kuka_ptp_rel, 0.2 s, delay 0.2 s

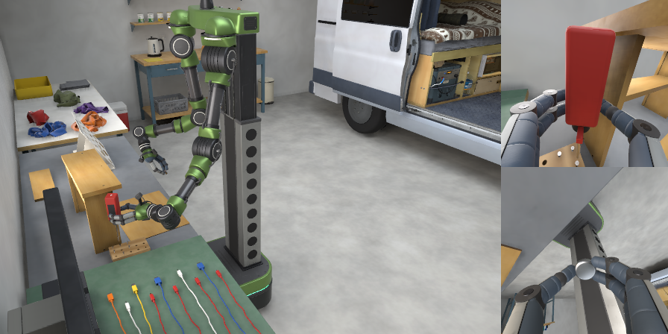R joints 25 -16 96 40 -100 117, 250 -220 72, -51 25 -82, -60 -79 13, 20, tips 0 -20 145, 12 18 145, -12 18 145. L joints 35 15 52 82 -98 -21, 609 311 189, 90 -42 -9, -43 -90 0, 35, tips 0 25 144, 12 -27 146, -12 -27 146. Torso joints 750. Base. Camera 786 1770 1045, -43 -79 -43, -88 48 -1

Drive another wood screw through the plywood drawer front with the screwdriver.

R: GRIP(5.5)
L: PTP_REL {A1 0.22, A2 0.09, A3 -0.53, A4 -0.15, A5 -0.14, A6 -0.47}
L: GRIP(19.8)
